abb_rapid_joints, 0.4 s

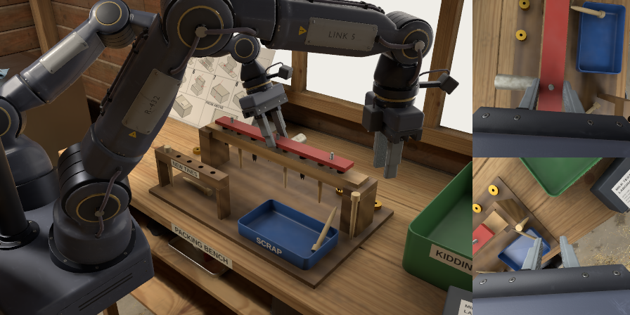R joints 26 23 -11 67 -12 79 0, 432 -539 1082, 1 0 -100, -57 -82 0, 28. L joints -25 67 28 55 -26 60 -41, 523 -224 998, 0 -42 -91, -100 0 0, 36. Torso joints 541. Base. Camera -239 -841 1492, 62 62 -48, 69 -72 -4
T_ROB_R: MoveAbsJ [26.0,22.5,-11.2,66.9,-11.8,78.7,-0.4], vmax, fine, tool0;
T_ROB_R: g_MoveTo 27.6;
T_ROB_L: MoveAbsJ [-24.8,67.5,28.5,54.9,-25.9,59.9,-41.2], vmax, fine, tool0;
T_ROB_L: g_MoveTo 35.6;
Set_torso [540.6];
Set_base [0.0,0.0,0.0];

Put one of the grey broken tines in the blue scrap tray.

T_ROB_R: MoveAbsJ [20.3,23.6,-11.9,70.1,-12.5,76.2,13.1], vmax, fine, tool0;
T_ROB_L: MoveAbsJ [-26.0,64.7,29.0,52.4,-24.8,64.7,-40.8], vmax, fine, tool0;
T_ROB_L: g_MoveTo 23.9;
Set_base [-0.1,0.1,0.0];
